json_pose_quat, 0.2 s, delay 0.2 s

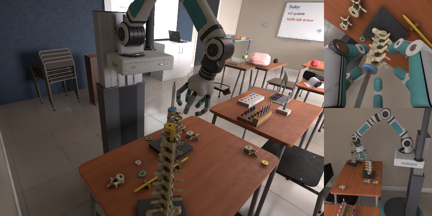R 520 21 245, -35 -4 -94, -12 -99 9, 63, tips 0 -40 146, 39 -13 147, 23 32 147, -23 32 146, -37 -12 146. Base. Camera 1011 -488 574, -72 54 -44, 58 81 5
{"arm": {"position": [0.520, 0.021, 0.245], "rotation": [0.034, 0.982, -0.065, -0.174], "gripper": 0.063, "thumb": [0.000, -0.040, 0.146], "index": [0.039, -0.013, 0.147], "middle": [0.023, 0.032, 0.147], "ring": [-0.023, 0.032, 0.146], "little": [-0.037, -0.012, 0.146]}, "base": [0.000, 0.000, 0.000]}

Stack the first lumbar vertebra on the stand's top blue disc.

{"arm": {"position": [0.543, 0.095, 0.165], "rotation": [0.025, 0.989, -0.069, -0.126], "gripper": 0.070, "thumb": [0.000, -0.043, 0.146], "index": [0.042, -0.014, 0.146], "middle": [0.025, 0.035, 0.147], "ring": [-0.025, 0.034, 0.146], "little": [-0.041, -0.013, 0.146]}}
